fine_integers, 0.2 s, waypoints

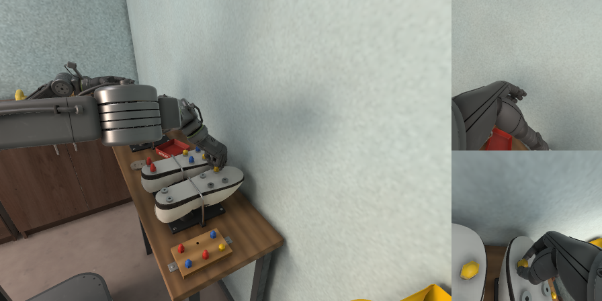R 613 -225 135, 1 1 -100, 69 -72 0, 4, tips 13 28 104, 13 52 105, 6 38 53, -8 35 48, -18 34 43. L 497 202 300, 51 -85 -9, -86 -52 2, 81, tips 13 10 103, 18 -89 104, 3 -89 105, -11 -90 102, -24 -88 86. Base. Camera 238 -736 592, 53 66 -53, 79 -61 3
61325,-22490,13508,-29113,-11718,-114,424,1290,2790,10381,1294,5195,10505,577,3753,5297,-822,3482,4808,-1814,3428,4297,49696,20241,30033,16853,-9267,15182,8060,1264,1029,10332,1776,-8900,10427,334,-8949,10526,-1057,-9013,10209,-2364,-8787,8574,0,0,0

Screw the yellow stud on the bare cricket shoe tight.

61307,-22485,13526,-24319,-19919,16,1221,1222,2226,10386,1305,5640,10528,573,3653,5452,-831,3445,4850,-1814,3327,4398,49682,20141,30101,16840,-9285,15195,8060,1264,1028,10332,1776,-8898,10428,334,-8947,10526,-1057,-9014,10208,-2363,-8786,8575,-21,13,4
